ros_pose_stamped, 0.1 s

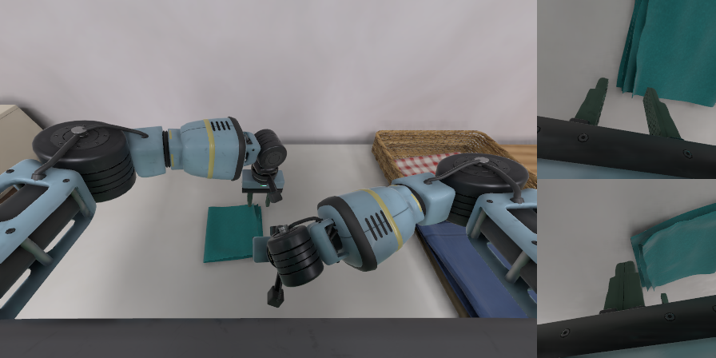R 379 -8 57, 42 16 -89, -10 99 13, 0. L 515 30 46, -6 14 -99, -10 98 15, 45. Base. Head 0 50. Camera 192 0 544, 64 0 -77, 0 -100 0
right_pose: {position: {x: 0.3790, y: -0.0080, z: 0.0567}, orientation: {x: -0.033, y: 0.973, z: 0.074, w: 0.217}}
right_gripper: {position: 0.0000}
left_pose: {position: {x: 0.5154, y: 0.0298, z: 0.0465}, orientation: {x: 0.053, y: -0.996, z: -0.073, w: 0.027}}
left_gripper: {position: 0.0450}
base: {forward: 0.0000, left: 0.0000, turn_left: 0.000}
head: {pan: -0.001, tilt: 0.872}

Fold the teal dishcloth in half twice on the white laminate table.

right_pose: {position: {x: 0.3790, y: -0.0081, z: 0.0566}, orientation: {x: -0.032, y: 0.972, z: 0.078, w: 0.217}}
right_gripper: {position: 0.0044}
left_pose: {position: {x: 0.5154, y: 0.0297, z: 0.0464}, orientation: {x: 0.053, y: -0.996, z: -0.073, w: 0.027}}
